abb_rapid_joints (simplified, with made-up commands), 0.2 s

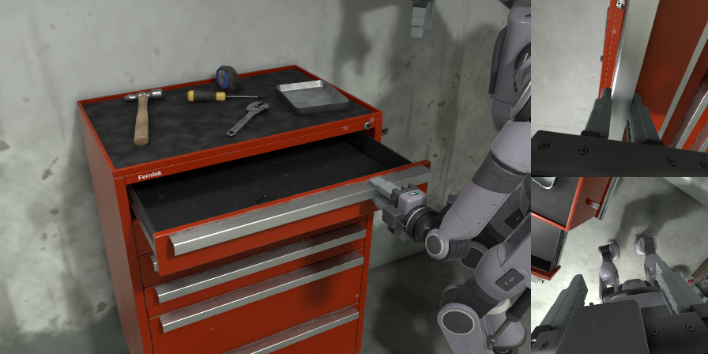R joints 122 5 -83 86 -58 101 -95, 341 22 304, 0 0 -100, 0 -100 0, 94. L joints 16 102 -85 103 -127 -74 -78, 311 438 64, 80 -60 2, 1 -1 -100, 24. Torso joints 359. Camera 72 1397 628, 40 -78 -48, -89 -45 -2
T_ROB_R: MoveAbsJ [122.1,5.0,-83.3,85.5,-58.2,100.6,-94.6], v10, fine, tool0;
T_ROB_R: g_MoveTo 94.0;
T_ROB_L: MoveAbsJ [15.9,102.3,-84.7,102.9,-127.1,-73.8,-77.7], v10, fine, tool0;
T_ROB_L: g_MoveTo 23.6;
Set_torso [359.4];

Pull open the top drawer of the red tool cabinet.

T_ROB_R: MoveAbsJ [122.2,5.0,-83.3,85.6,-58.2,100.6,-94.4], v10, fine, tool0;
T_ROB_L: MoveAbsJ [13.1,104.1,-89.7,98.7,-127.8,-83.5,-77.4], v300, fine, tool0;
T_ROB_L: g_MoveTo 0.0;
